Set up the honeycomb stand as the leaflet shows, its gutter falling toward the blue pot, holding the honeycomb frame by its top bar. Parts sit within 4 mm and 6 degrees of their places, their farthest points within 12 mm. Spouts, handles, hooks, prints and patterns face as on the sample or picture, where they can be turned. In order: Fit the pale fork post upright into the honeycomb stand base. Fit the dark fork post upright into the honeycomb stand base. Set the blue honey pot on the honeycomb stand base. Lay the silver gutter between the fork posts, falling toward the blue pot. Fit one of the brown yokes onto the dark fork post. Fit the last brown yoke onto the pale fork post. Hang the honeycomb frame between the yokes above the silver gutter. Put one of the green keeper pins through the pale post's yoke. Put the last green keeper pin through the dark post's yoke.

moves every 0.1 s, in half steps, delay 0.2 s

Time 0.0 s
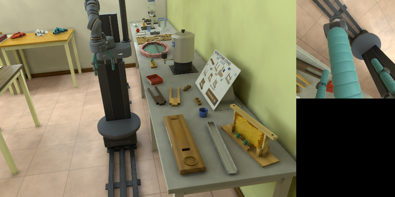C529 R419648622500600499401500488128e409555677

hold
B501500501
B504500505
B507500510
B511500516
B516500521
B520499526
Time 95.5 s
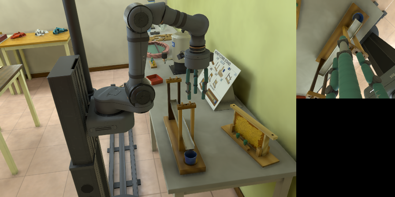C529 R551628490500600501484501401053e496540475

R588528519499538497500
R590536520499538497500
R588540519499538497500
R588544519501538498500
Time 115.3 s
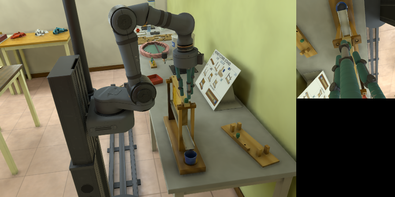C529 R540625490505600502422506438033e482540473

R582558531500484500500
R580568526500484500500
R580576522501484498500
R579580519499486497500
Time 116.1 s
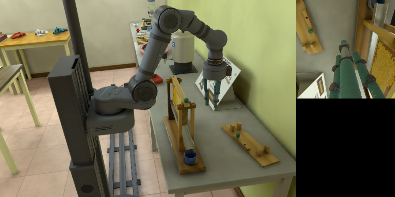C529 R571649500502600501437502422033e519547486

R574584512499486497500
R574586512501486498500
R575586510501486498500
R572582511500486496500
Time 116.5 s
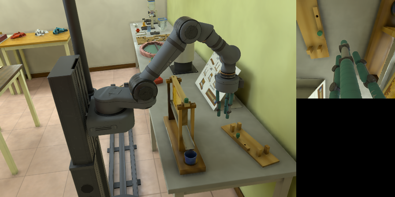C529 R588669503500600501447501415033e543564492

R565576512500486496500
R557566511501486498500
R539548507501490498500
R522530504499494497500
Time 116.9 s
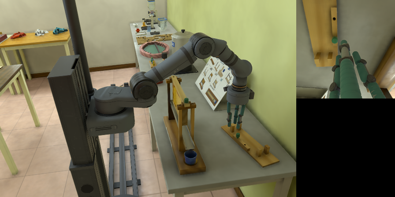C529 R601685506500600501455501411033e553578495

R512512503499496497500
R504504500
R501500498501500498500
hold
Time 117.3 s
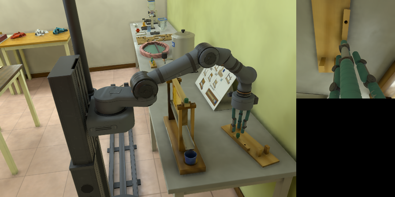C529 R606692507500600500460500408033e557587497

hold
R502504501
R502512501
R502524501
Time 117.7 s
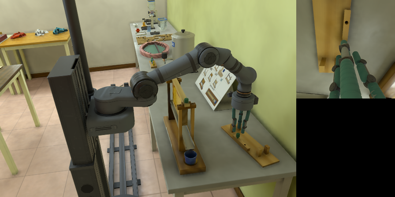C529 R606692507501600501460501408033e557587496

R500530500
R500530500501500498500
R500524500
R500516500
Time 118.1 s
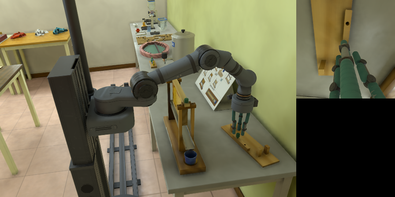C529 R607697507501600501460501408033e558591497

R500508500500500500477
R500506500
R501504498
hold
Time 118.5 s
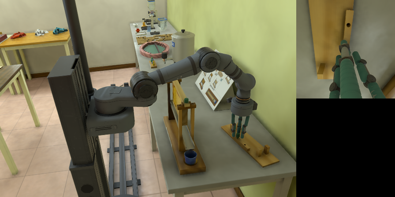C529 R607700507501600501460501408032e559592497

R500500500
hold
hold
R500494500
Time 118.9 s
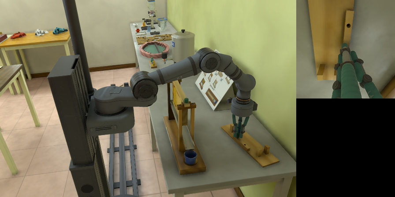C529 R607701507501600501460501408017e559593497

R500488500
R500476500
R497464501
R491448505
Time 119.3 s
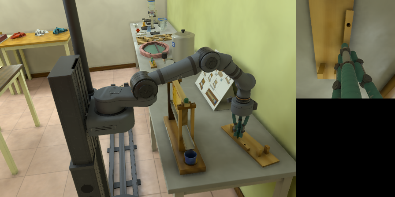C529 R607699507501600501460501408017e558591497

R482438511
R468428522
R454426534
R442426539
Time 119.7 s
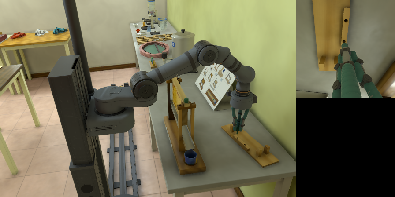C529 R604687508502600501460502408017e553579497

R435428545e445436514
R434428547
R433428546
R434428549
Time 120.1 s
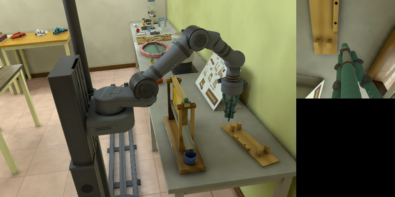C529 R592671517502600501460502408017e541564500

R433428550
R434430549
R434430549
R434430549
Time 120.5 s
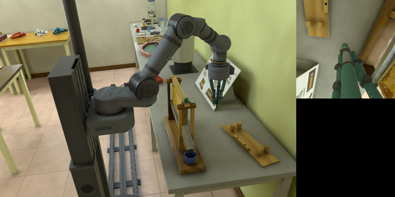C529 R579657526502600501460502408017e531555503

R431430550
R428430551
R429432549
R426436550
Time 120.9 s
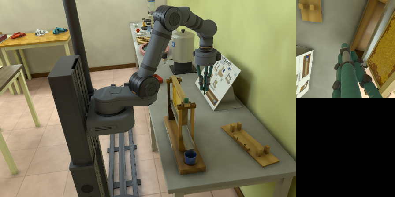C529 R564642536502600501460502408017e517547504

R424440551
R419450551
R417460552
R424476546
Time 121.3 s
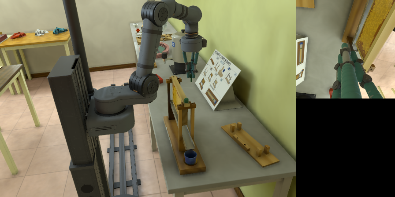C529 R546626547502600501460502408017e503542505

R434492538
R456504524
R474510514
R489510506
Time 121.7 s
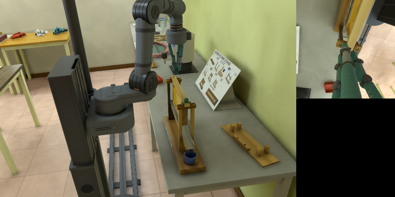C529 R531622556501600501460501408017e497541507

hold
R502502501
hold
hold
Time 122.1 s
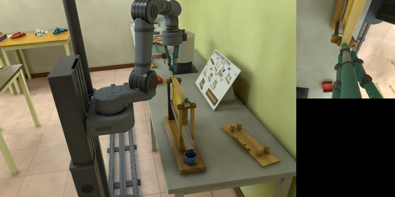C529 R528624558501600501460501408017e497541507

R500500500
hold
R500502500
R500504500
R500510500
R500514500499500502500
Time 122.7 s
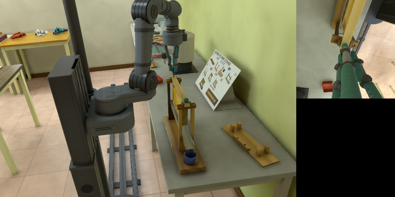C529 R528624558501600501460501408017e497541508

R501516498
R501520498
R498524499
R499524502
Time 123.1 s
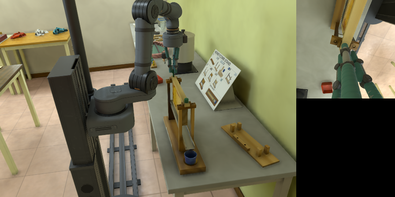C529 R529627558500600501460501408017e497541508

R500522500
R500520500
R500516500
R500512500497500501500
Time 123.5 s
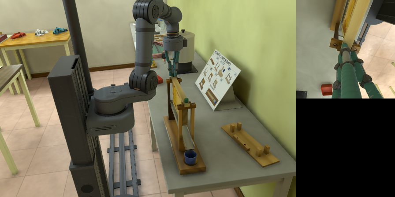C529 R528631558500600501460501408017e498541509

hold
hold
R500510500
hold
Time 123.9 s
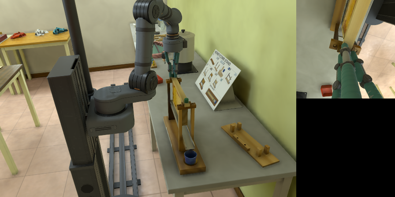C529 R528633558500600500460500408017e498541510

hold
R500506500
R500502500500500500515
hold
R500500500
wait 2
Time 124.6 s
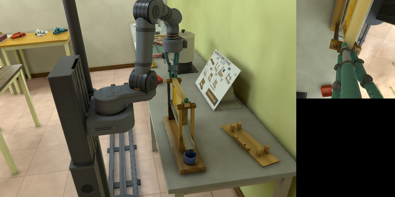C529 R529633558500600500460500408023e498541510

hold
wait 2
R500494500
R500486500
R500474500
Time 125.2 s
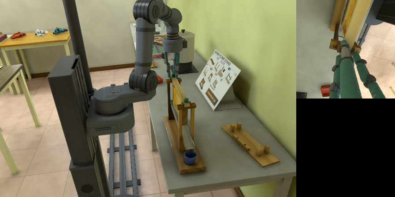C529 R528633558500600500460500408033e498541510

R500462496500500500537
R502448492
R502440486
R502440481
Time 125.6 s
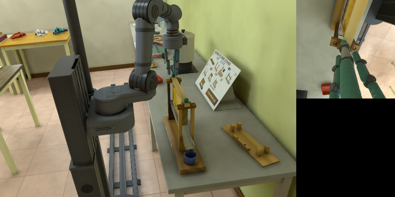C529 R528626557500600500460500408037e497541508

R502446481
R502460486
R500478491
R500490496
